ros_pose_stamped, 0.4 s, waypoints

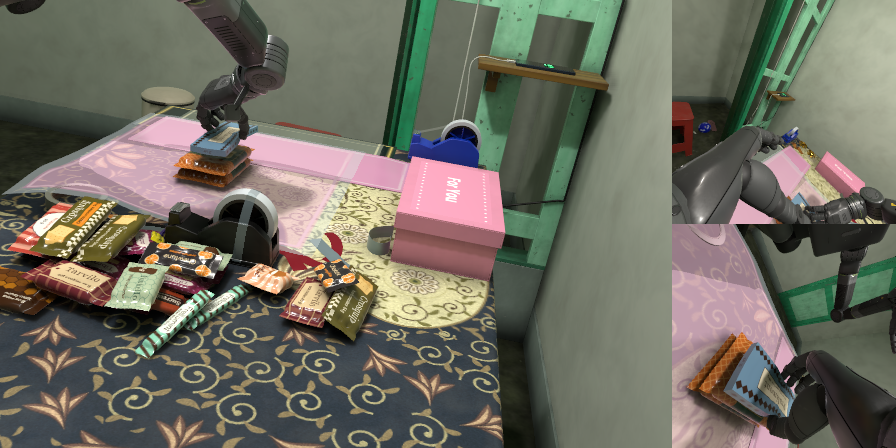R 539 -211 95, 43 37 -82, -59 80 5, 50, tips 14 14 124, 22 80 126, 4 78 125, -12 73 122, -28 75 109. L 473 54 384, 23 -87 -43, -97 -23 -3, 96, tips 15 12 123, 21 -106 124, 4 -106 125, -13 -107 122, -28 -104 102. Camera -33 -1336 480, 56 72 -40, 82 -56 13
right_pose: {position: {x: 0.5385, y: -0.2106, z: 0.0948}, orientation: {x: -0.292, y: 0.909, z: 0.117, w: 0.274}}
right_gripper: {position: 0.0501}
right_thumb: {thumb_x: 0.0145, thumb_y: 0.0143, thumb_z: 0.1241}
right_index: {index_x: 0.0216, index_y: 0.0805, index_z: 0.1257}
right_middle: {middle_x: 0.0041, middle_y: 0.0783, middle_z: 0.1249}
right_ring: {ring_x: -0.0123, ring_y: 0.0729, ring_z: 0.1217}
right_little: {little_x: -0.0277, little_y: 0.0747, little_z: 0.1088}
left_pose: {position: {x: 0.4734, y: 0.0543, z: 0.3837}, orientation: {x: 0.659, y: -0.530, z: 0.428, w: 0.319}}
left_gripper: {position: 0.0960}
left_thumb: {thumb_x: 0.0150, thumb_y: 0.0119, thumb_z: 0.1231}
left_index: {index_x: 0.0211, index_y: -0.1056, index_z: 0.1242}
left_middle: {middle_x: 0.0040, middle_y: -0.1062, middle_z: 0.1253}
left_ring: {ring_x: -0.0126, ring_y: -0.1069, ring_z: 0.1215}
left_little: {little_x: -0.0282, little_y: -0.1044, little_z: 0.1022}

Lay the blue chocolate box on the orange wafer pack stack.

right_pose: {position: {x: 0.5294, y: -0.1828, z: 0.0642}, orientation: {x: -0.321, y: 0.899, z: 0.127, w: 0.269}}
right_gripper: {position: 0.0349}
right_thumb: {thumb_x: 0.0148, thumb_y: 0.0177, thumb_z: 0.1237}
right_index: {index_x: 0.0214, index_y: 0.0775, index_z: 0.1255}
right_middle: {middle_x: 0.0041, middle_y: 0.0784, middle_z: 0.1249}
right_ring: {ring_x: -0.0123, ring_y: 0.0737, ring_z: 0.1217}
right_little: {little_x: -0.0276, little_y: 0.0746, little_z: 0.1088}
left_pose: {position: {x: 0.4729, y: 0.0549, z: 0.3834}, orientation: {x: 0.658, y: -0.530, z: 0.429, w: 0.319}}
